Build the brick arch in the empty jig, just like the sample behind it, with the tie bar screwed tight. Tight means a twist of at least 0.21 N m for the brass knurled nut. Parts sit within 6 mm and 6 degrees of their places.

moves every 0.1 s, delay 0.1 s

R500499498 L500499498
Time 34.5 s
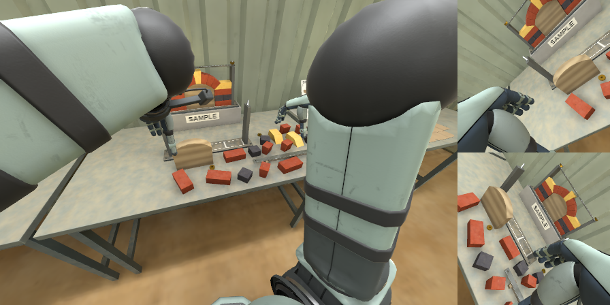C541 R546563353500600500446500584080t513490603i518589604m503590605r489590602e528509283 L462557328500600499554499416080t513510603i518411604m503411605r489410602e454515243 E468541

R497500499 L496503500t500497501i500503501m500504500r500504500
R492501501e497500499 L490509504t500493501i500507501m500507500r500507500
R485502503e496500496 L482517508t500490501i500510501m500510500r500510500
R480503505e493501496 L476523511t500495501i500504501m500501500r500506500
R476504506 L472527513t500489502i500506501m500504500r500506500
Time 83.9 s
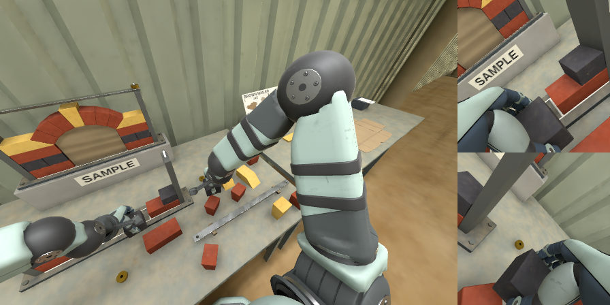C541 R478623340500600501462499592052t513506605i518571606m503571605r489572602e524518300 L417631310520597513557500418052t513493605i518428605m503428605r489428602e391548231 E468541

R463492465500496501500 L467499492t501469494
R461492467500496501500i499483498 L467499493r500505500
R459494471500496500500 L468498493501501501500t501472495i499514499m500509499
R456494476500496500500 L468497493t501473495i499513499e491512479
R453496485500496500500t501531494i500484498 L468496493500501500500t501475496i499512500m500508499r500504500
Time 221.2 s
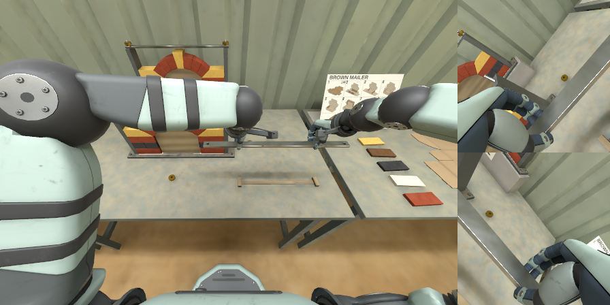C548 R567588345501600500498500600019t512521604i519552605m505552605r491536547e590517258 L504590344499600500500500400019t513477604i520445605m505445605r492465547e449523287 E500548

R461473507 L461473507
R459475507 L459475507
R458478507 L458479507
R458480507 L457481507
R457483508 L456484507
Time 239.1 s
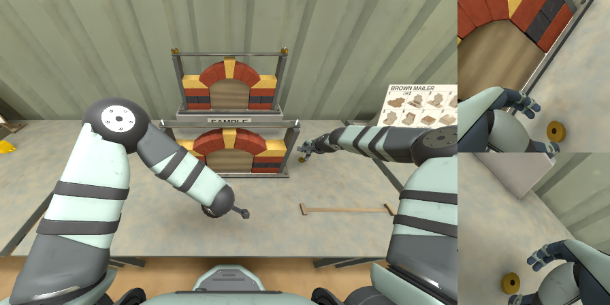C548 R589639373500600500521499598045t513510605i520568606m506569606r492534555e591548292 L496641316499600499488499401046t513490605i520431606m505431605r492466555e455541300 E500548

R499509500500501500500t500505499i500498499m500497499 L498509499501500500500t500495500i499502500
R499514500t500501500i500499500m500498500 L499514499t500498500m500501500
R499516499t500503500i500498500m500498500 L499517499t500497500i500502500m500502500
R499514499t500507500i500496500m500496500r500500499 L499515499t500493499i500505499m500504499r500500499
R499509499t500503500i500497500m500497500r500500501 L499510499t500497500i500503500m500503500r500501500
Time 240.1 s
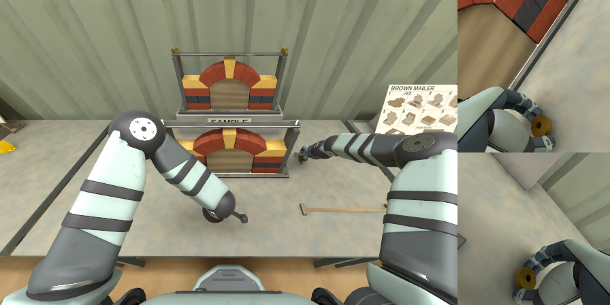C548 R589648373500600500522500598026t513520604i520559606m505558605r492534556e591554295 L496649316499600500488500401026t513480605i520441605m505442605r492466556e459548303 E500548

Rt500505499i500497499m500497499r500500499 Lt500494498i500503499m500502499r500500499
Rt501512497i499495498m500495498r500500497 Lt501488497i499505499m500504498r500500497
R499495498t501516495i499493498m499494497 L499495499t500491498i500504499m500503499
R499489498 L499488499t500491498i499505499m500504499
R500481498t501516495i499491498m500492497r500500498 L496480503r500500498
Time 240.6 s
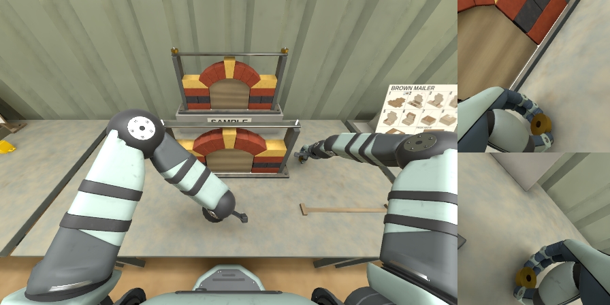C548 R589645373500600500522500598022t513522604i520558605m505557605r492534553e591552294 L496646316499600500487500401023t513478604i520442605m505443605r492466553e458546302 E500548

R503473496500499500500t501515496r500500498 L491473511t501489497i499507498m500506498r500500498
R506467493500498500500m500491497r500500498 L487468518500499500500r500500498
R508463491500497500500r500500498 L482464522r500500498
R507460490500497500500 L479460522500499500500t501488497r500500498e456482486
R504459489500497500500t501515496m500493498r500500498 L478458519500498500500r500500498
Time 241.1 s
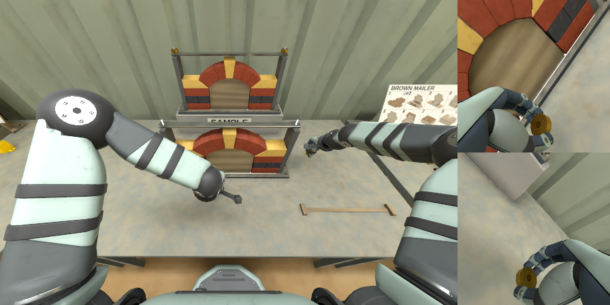C548 R593626369500600501518499598022t513522604i520557605m505556605r492534550e594541285 L487627327499600500489500401022t513478604i520443605m505443605r492466550e439534296 E500548

R498459490500497500500e505482481 L478458515500498500500i499507499r500499498
R493459491500497500500t501514496i499493498r500501498 L478456511500498500500t502487497r500499498
R488460492500496500500t501513497 L478454508i499508498m499506498
R483461494500496500500 L478454507500498500500r500499499
R480463495500497500500r500501499 L477456507r500499499
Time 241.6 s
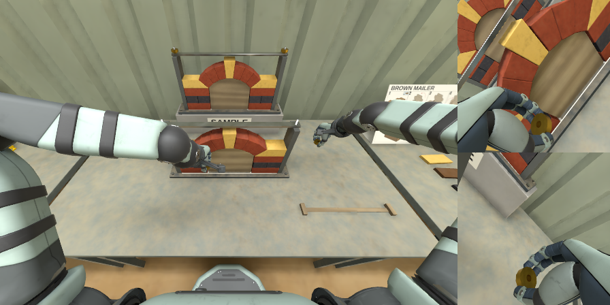C548 R588604365500600501511499599022t513521604i521556605m505556605r492535548e595530276 L476602334499600500493500400022t513478604i520443605m505444604r492465548e422524283 E500548

R478463496500497500500t501513497m500494498 L476456508500498500500
R478464495499497500500i498494499 L475457509e480496481
R477465495500497500500t501512497r500501499 L474459510500498500500
R475466496500497500500m500495498 L472461514
R474468495500497500500 L470465518500499500500
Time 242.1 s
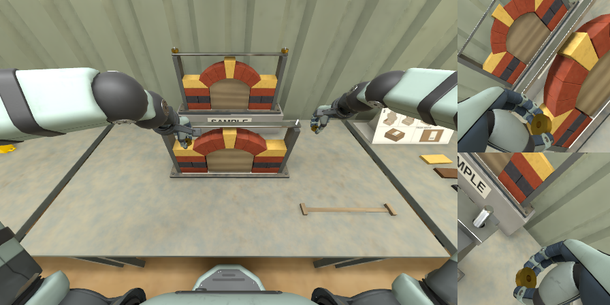C548 R577587363500600500506500600022t513521604i520557605m505556605r492536547e588521270 L463582340499600499496499400022t513478604i520443605m505444604r492464547e412521271 E500548

R472468495500496500500t501511497i500494498 L468471523500498500500t501487497m501504499r500499500
R471469494500496500500 L467478528
R472473494500497500500t501510498m500495499 L468486530501498500500
R474480494500498500500t501511498 L472495528
R478488494500498500500t501513496m500494498 L479502523t500489497i499506499
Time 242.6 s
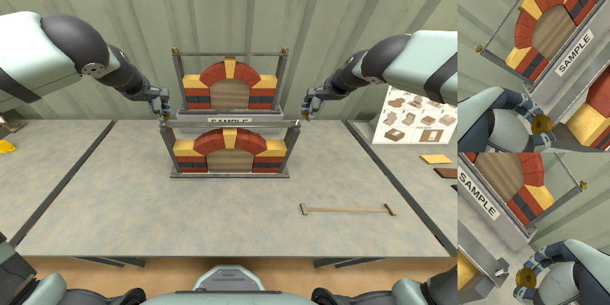C548 R562572360500600501500499600023t513521604i520556605m505556605r492537547e580514267 L446571355500600499498499400022t513478604i520443605m506444605r492463547e411522272 E500548

R485498495 L487507514500499501500
R493503496t501512497 L495507507t500490497m500504499
L499503502
Rt501514496i498493498 L501500499501500500500t501491498i499506499m500503499
Rt501515496
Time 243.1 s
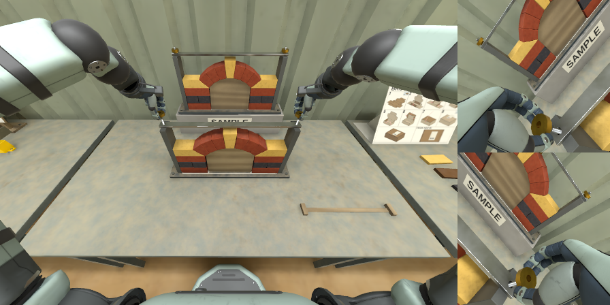C548 R557573359500600500499500600022t513521604i520556605m505556605r492537547e578514266 L442574360499600500499500400022t513478604i520443606m506443605r492463547e411524274 E500548

L500499498m499504499
Rm500493497
hold
hold
hold
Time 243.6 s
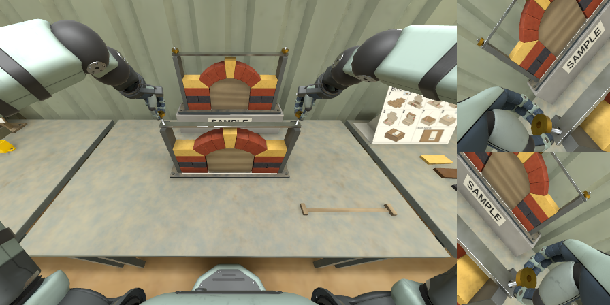C548 R557573359500600500499500600022t513521604i520557605m506556605r492537547e578514266 L442574359499600500499500400022t513478604i520443606m505444605r492463547e411524274 E500548

R501501499t501516496i499492498 L500500498t501492498i500505498m501502499
R501503499501500501500 L500501497501500499500
R501505499 L501503496502499498500t501493498
R501504499501500501500 L501503497t501491498i499505499m500503499
R500504498 L500504498500500499500t501488497i499507498m499505498
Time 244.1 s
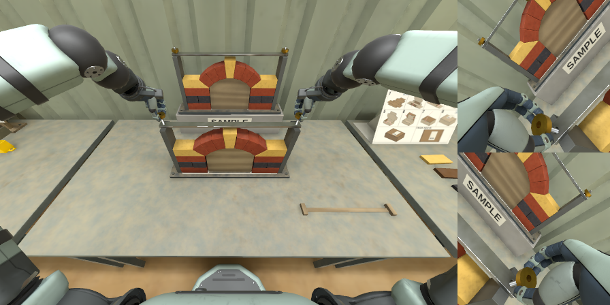C548 R558575359499600501499499600022t513522604i520557605m506556605r492537547e580514266 L443575359501600502500502400023t513478604i520443605m506443605r492463547e409525274 E500548

R500504498t501514496i499493498m499493498 L500505499t502486496i499508498m499506498
R500504499m499494498 L500504499t502485496
R500504499 L500504498i499509498m500506498
R500504499t500513497i499493499 L500504498
R501504498 L500504498i498509498
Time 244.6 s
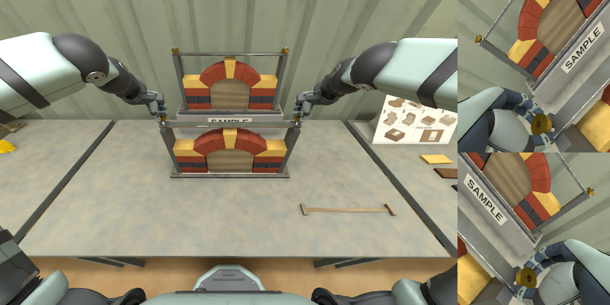C548 R558577359499600502499498600022t513522604i520557605m505557605r492537547e581515267 L443578359501600501500501400021t513477604i521443605m505444605r492463547e408526274 E500548

R501504498 L500504499
R500504499 L501504499
R500504499t501512497i499494498 L501504499t501487497i499508498
Rt500511497m501495498 Lm500505499
Rt500510498i499496499m501496499 Lt501488497
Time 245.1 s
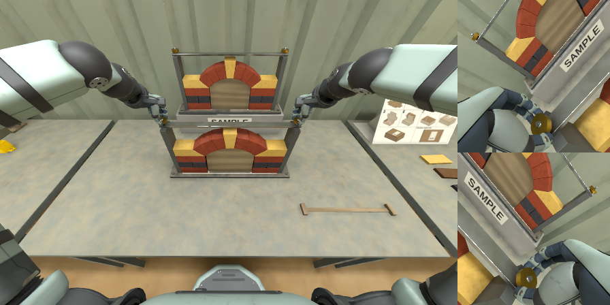C548 R558579359499600502499498600022t512521604i520556605m505557605r492537547e581515268 L443580359502600501500501400022t513477604i520442605m505444605r492463547e408527275 E500548

hold
Rt501512497i499494499m500495499 Lt501489497
R501501499500504499500t501511497 L501500498500505501500t500491498i499506499m500504499
R501502499499523499500t501510498i500495499 L501500498499525502500t500493498i499505499m500503499e488510501
R501502499498542499500t500509498i500496499m500496499 L501500499498544502500t500494499m500502499
R500501499498549499500t500508498m500497499 L500501499499552501500t501496499i500505499r500501501
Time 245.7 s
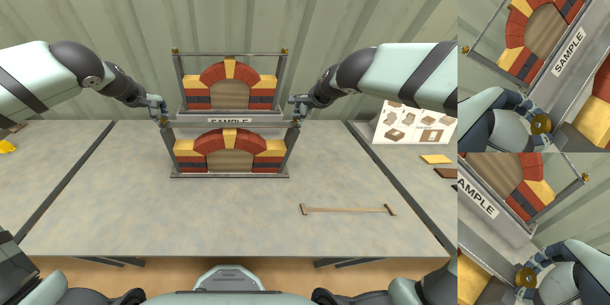C548 R558580359500600501531499595023t512521604i520556605m506557605r492537547e571513271 L443581359500600499466499406022t512477604i519442606m505443605r492463547e404530275 E500548

R501501499499551499500t500507498i499497499r500500501 L500500498500553501500
R502502498500551499500t502506499r500499501 L501500498500552500500
R502502498500549500500t501505499i499498499m500498499 L502500498500551500500t500497499i499504499
R502501498500540500500t500502500i500499500m500499500r500500499e449529527 L501499497501542500500t500499500i500501500m500501500
R502500497500533500500t500501500i500501500m500501500 L501499497500534500500t501500500i500499500m500499500
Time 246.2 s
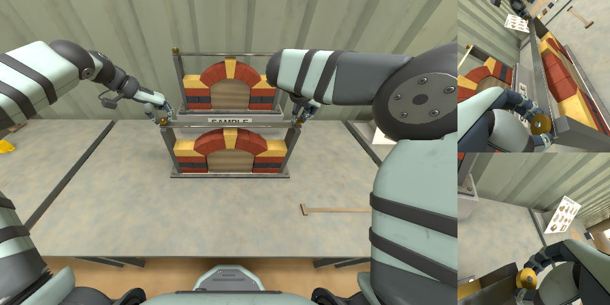C548 R558580359500600499594500535024t511519604i520556605m506557605r492536547e543522284 L443581359500600500404500473023t513478604i520442606m505443605r492464548e411532283 E500548

R502499497500530500500t500501500r500501499 L501498497500530500500t500501500
R500499498500522500500t501501500i500502500m500502500 L501498497500523500500i500499500m500499500
R497498499501510500500t501501499i500502500m500503500 L501498498500511500500t500501500i500499500
R500498497501498500500t502498499i500504500m500505500 L501498497500497500500t500503500i500496500m500497500
R502499496500486500500t502494500i500507500m500507500r500499503 L501498497500486501500t500506500i499494499m500494499r500501502
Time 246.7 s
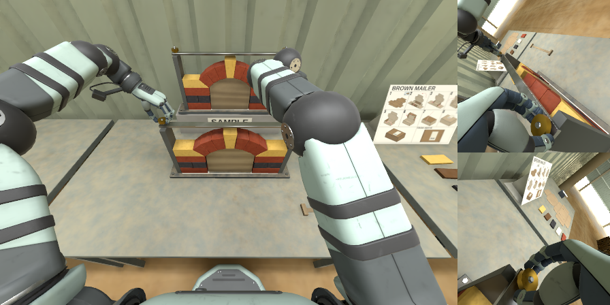C549 R558580359500600499600501510030t511517604i520559605m506561605r492537546e532533291 L443580358500600500400500499029t513480604i520438606m504439605r492464548e418533288 E500548

R502499496500480500500t501495500r500497505 L501498497500480501500t500506500i500496499m501493499r500501504
R501499497500478500500t501497500m499503500r500498506 L502499498500479500500i500498500m501496500r500501505
R501500499500477500500t501500500r500498506 L502500499500477500500m501500500r500501505
R501501501500467500500 L501501500500467500500
R501501500500455500500r500500503 L501500499500456500500m500501500e474504482
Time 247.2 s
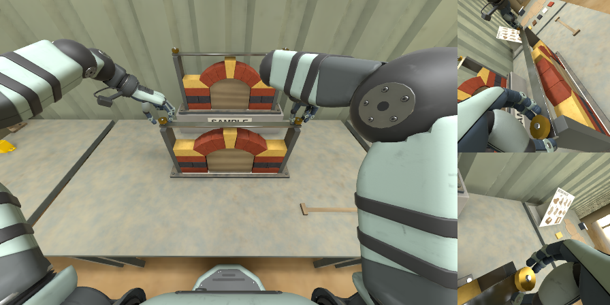C549 R558580359501600499580500560038t513514604i520565605m505565605r492534554e549518281 L443581359500600499414499448038t513485604i520435606m506435605r492466554e408532280 E500548

R500500497501449501500e559483473 L502499497501451500500r500500501
R501500497501449501500 L502499498501450501500r500500501
R502501499500449501500 L502500500500450500500
R502501500500449500500 L502500501500450500500
R502501501500448500500 L500500501500449500500
